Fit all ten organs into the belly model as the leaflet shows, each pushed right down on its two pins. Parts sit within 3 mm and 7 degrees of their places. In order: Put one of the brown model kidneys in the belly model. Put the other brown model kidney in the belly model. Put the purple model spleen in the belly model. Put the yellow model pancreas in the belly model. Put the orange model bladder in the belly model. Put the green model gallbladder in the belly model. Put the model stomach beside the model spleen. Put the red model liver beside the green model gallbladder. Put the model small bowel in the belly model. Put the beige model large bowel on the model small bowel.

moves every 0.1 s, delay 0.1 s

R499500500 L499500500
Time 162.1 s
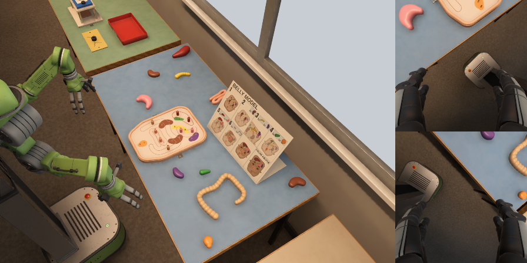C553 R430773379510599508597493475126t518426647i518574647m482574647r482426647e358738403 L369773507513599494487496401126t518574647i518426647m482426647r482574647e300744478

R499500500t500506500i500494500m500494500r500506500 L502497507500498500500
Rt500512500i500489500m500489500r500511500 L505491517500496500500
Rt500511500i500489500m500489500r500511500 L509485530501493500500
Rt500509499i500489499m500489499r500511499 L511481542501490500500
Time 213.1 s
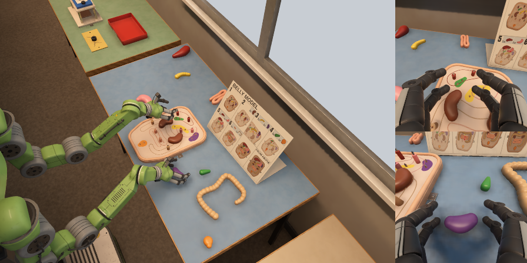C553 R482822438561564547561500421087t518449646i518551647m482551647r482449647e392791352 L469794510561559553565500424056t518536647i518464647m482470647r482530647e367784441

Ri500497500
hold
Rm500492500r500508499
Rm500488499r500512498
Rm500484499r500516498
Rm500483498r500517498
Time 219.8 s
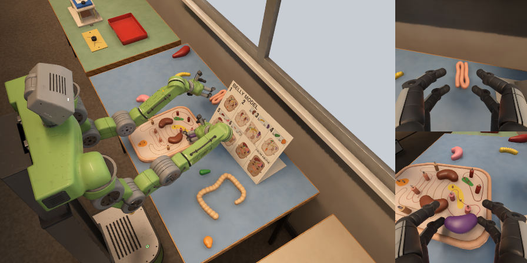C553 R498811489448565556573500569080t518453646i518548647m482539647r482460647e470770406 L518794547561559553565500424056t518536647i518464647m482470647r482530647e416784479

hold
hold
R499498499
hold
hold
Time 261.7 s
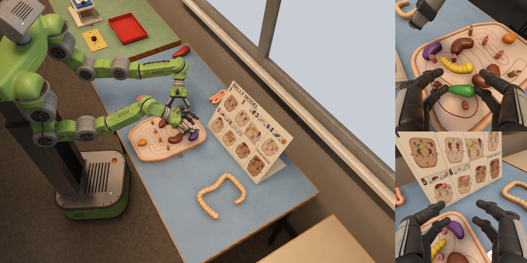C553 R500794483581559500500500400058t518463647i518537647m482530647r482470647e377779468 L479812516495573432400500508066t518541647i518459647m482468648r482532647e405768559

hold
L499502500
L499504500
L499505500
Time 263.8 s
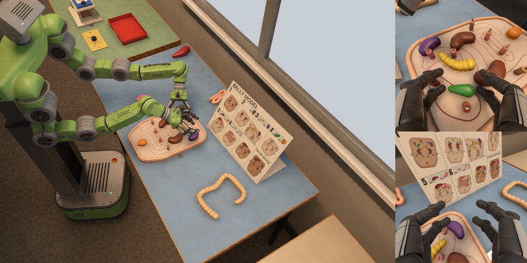C553 R500794483581559500500500400058t518463647i518537647m482530647r482470647e377779468 L479817516495573432400500508066t518541647i518459647m482463647r482538647e405770559

Lm500497501
hold
Lm500498500
Rm500507500r500492500 L499497500
Rt500497500i500503500m500510500r500490500 L498486500
L501474502500498500500
L513470511499489500500
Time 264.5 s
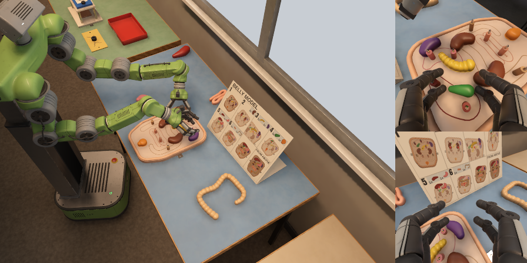C553 R501794483581559500500500400059t518463647i518537647m482534647r482465647e377779468 L479815516495573432400500508066t518541647i518459647m482463647r482537647e405769559

R499499502500499500500 L527473522497480500500
R501500514500494500500 L535479531496474499500
R503502528500488500500 L538485537496472499500
R503503543500481501500 L536489542496472498500
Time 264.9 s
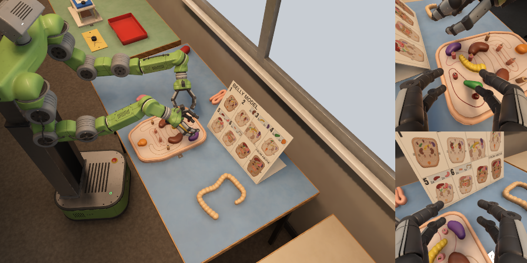C553 R501794485581559503504500400063t518460647i518539647m482539647r482461647e377779468 L490804524512571431402500483066t518541647i518459647m482462647r482537647e405766563

R501504554500475501500 L534490544497472498500
R497504559500472501500 L531492546497473498500
R492504560500471501500 L528492547498474497500
R487504559500470501500 L525494549498475497500
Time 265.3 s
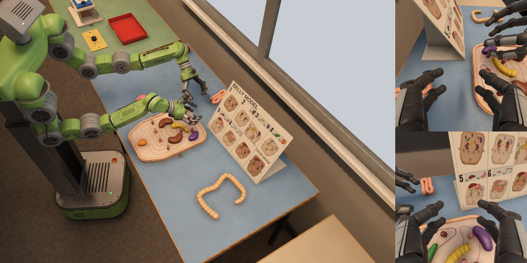C553 R502797507575560529536500407063t518460647i518539647m482540647r482461647e382778471 L506800543540567438416499446066t518541647i518459647m482462647r482537647e405766570

R482505558500469501500 L522494551498475497500
R477505556500468501500e510496505 L519494552499476497500e497507512
R472505554500467501500 L516494553499477497500
R467506550500465501500 L513494554499477497500
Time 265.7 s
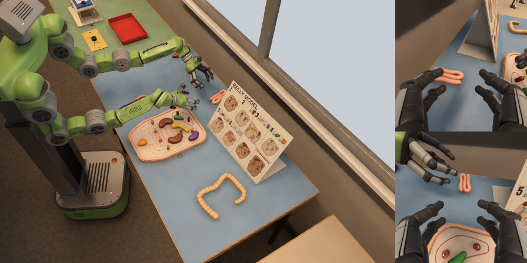C553 R495799533555561557573499431063t518460647i518539647m482540647r482461647e388776475 L517797565561564454440500420066t518541647i518459647m482462647r482537647e404768575

R463505546500465501500 L510495555499477497500
R459506540500465501500 L506496554500478497500
R457505534499465501500 L503496550500480497500
R456505527499465500500 L501496539500484497500
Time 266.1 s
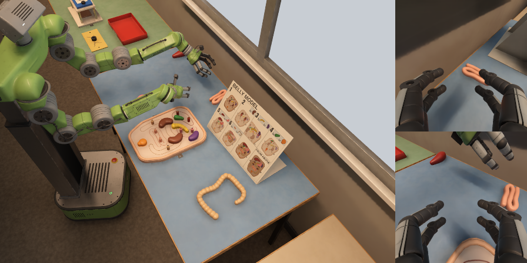C553 R479802554520562575597500475063t518460647i518539647m482540647r482461647e394772480 L522795589575561475469499405066t518541647i518459647m482462647r482537647e402769580

R457505520499465500500 L500497528501489498500
R458506513499465501500 L499498514501494499500
R461505508499467501500
R469504503500473500500
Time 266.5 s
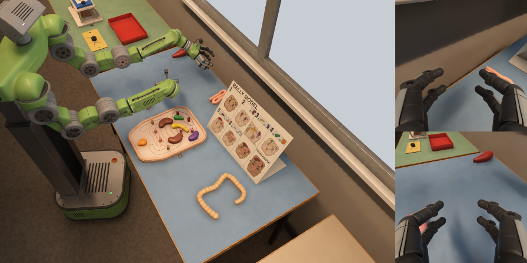C553 R460805564482564575597499525063t518460647i518539647m482540647r482461647e401767486 L523794602580559488485500401066t518541647i518459647m482462647r482537647e401769583

R478503499500481500500
R487501498499490501500
hold
R498499498500499500500
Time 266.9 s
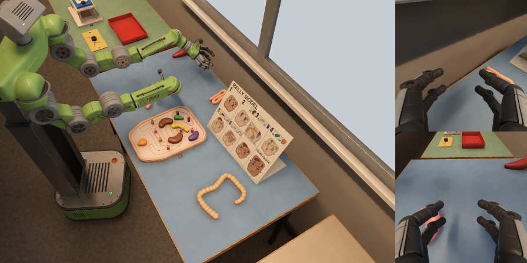C553 R450806565461564566586500551063t518460647i518539647m482540647r482461647e405762490 L523794602580559488486500401066t518541647i518459647m482462647r482537647e401769583

hold
hold
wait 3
L499498498
R499499499
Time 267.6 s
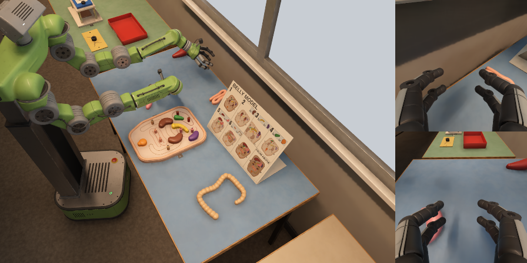C553 R450806565460564566586500552063t518460647i518539647m482540647r482461647e405762490 L523794602580559488486500401066t518541647i518459647m482462647r482537647e401769583

hold
hold
B500499501
B500493507
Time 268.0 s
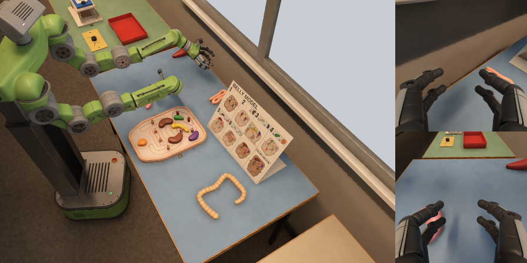C553 R450806565460564566586500552063t518460647i518539647m482540647r482461647e405762490 L523794602580559488486500401066t518541647i518459647m482462647r482537647e401769582

B501482519
B503469533
B504457545
B505447554
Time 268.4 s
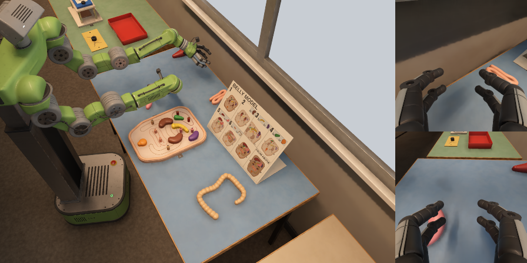C553 R447806565456565562582500558063t518460647i518539647m482540647r482461647e407762487 L518794607581559494493500400066t518541647i518459647m482462647r482537647e398769579

B506441561
B507438565
B507437566
B506439564
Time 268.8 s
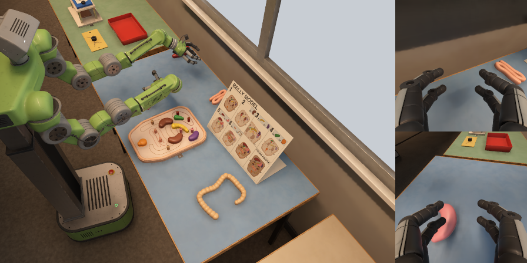C553 R440806561445564554570500572063t518460647i518539647m482540647r482461647e414762478 L502794615580559509511500401066t518541647i518459647m482462647r482537647e389769567

B505445559
B505453550
B504463539
B502475526
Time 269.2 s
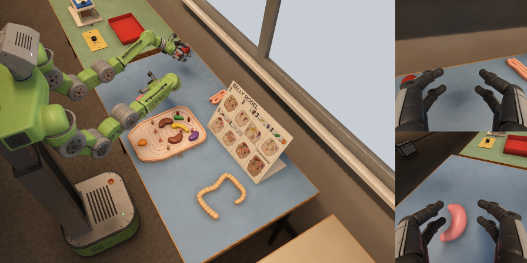C553 R434806557437564544557500582063t518460647i518539647m482540647r482461647e422762472 L486794620578559522527500404066t518541647i518459647m482462647r482537647e383769555

B500489512
hold
hold
hold
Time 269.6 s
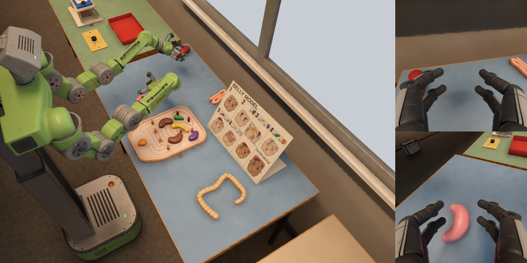C553 R433806557436564542554500584063t518460647i518539647m482540647r482461647e425762470 L483794622577559525530500405066t518541647i518459647m482462647r482537647e381769551

hold
hold
hold
hold
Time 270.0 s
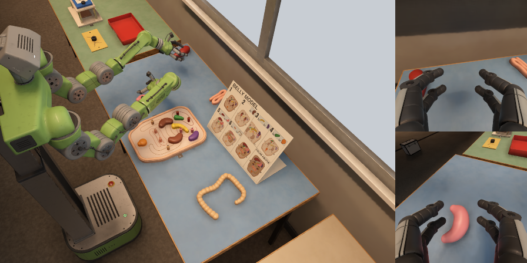C553 R433806557436564542554500584063t518460647i518539647m482540647r482461647e425762470 L483794622577559525530500405066t518541647i518459647m482462647r482537647e381769551

hold
R494512502500501500500 L499499499
R491526504
R492534502500501500500
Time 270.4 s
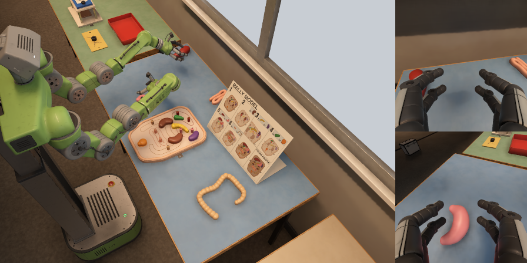C553 R431810558436564542555500584063t518460647i518539647m482540647r482461647e424763470 L482794622577559525530500405066t518541647i518459647m482462647r482537647e381769551

R497532500
R499521498
R500507498
hold
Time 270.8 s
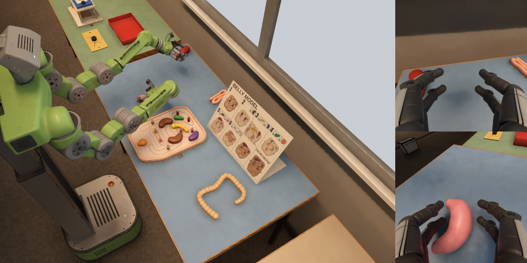C553 R430821559436564542555500583063t518460647i518539647m482540647r482461647e424769471 L483794622577559525530500405066t518541647i518459647m482462647r482537647e381769551

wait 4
R500499498
hold
hold
hold
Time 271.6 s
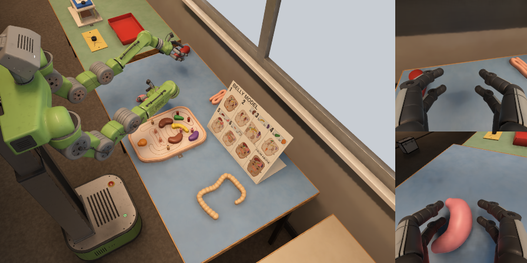C553 R430821558436564542556500583063t518460647i518539647m482540647r482461647e424769470 L483794622577559525530500405066t518541647i518459647m482462647r482537647e381769551

Rm500487500r500513500
hold
Rm500487500r500513500
Rm500491500r500510500
Rm500488499r500513499
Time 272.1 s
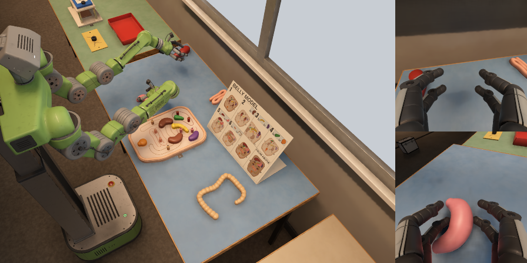C553 R430821558436564542556500583063t518460647i518539647m482529648r482471648e424769470 L483794622577559525530500405066t518541647i518459647m482462647r482537647e381769551

Rm500487498
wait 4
R499486499e500500500
R500470499500501500500e499502498 Le502499501
R502454501500504500500e499497496
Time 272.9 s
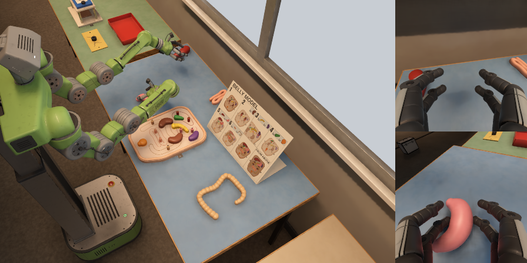C553 R430818559436564543556500583063t518460647i518539647m482529648r482471648e424769470 L483794622577559525530500405066t518541647i518459647m482462647r482537647e381769551

R505446503500508500500e499490496
R511443507500515500500
R517447509500522500500
R523455509501528500500
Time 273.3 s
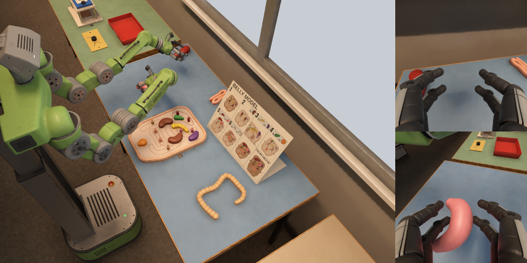C553 R434796561445565553569500572063t518460647i518539647m482529648r482471648e422767468 L482794622577559524530500405066t518541647i518459647m482462647r482537647e381769551

R528463507501531500500
R532471502500532501500
R535476497500532500500
R537482491501532499500
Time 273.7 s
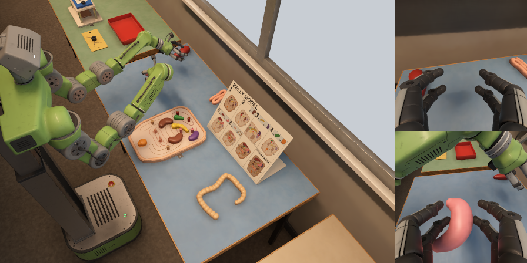C553 R448781564473565571594501534063t518460647i518539647m482529648r482471648e419766463 L483794622577559524530500405066t518541647i518459647m482462647r482537647e381769551

R538486485501532499500
R539490479500532500500
R539492474500532500500
R538496468500532499500
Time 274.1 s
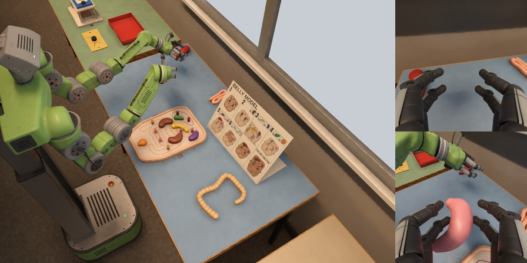C553 R465776558509564576599501488063t518460647i518539647m482529648r482471648e416768457 L483794622577559524530500405066t518541647i518459647m482462647r482537647e381769551

R536499462500533499500
R533502457500533499500
R530504452499532499500
R526507449499531500500e490513487 Le501498501
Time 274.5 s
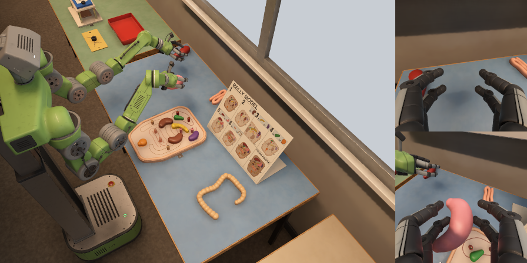C553 R481775541543564564583501444063t518460647i518539647m482529648r482471648e411772450 L483794622577559524530500405066t518541647i518459647m482462647r482537647e381769551

R522510447499530500500
R517515445499529500500
R513517444499528499500
R509522445498527500500
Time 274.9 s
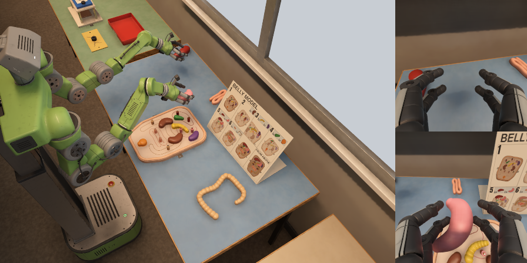C553 R491780518565564540552501414063t518460647i518539647m482529648r482471648e406777443 L483794622577559524530500405066t518541647i518459647m482462647r482537647e381768551

R505527448499525500500
R501535455499521500500
R499542464498516500500
R499538479498510500500
